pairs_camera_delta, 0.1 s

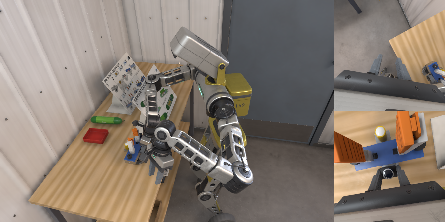R -124 195 1270, -27 69 67, 25 -63 74, 37. L -44 248 890, -18 87 46, -56 -48 68, 38. Base. Camera 1883, -7 -77 -63

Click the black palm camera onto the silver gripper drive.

R: position x=+0 y=+3 z=+3 grip=-37 | base forward=+0 left=+0 turn_left=+0.0
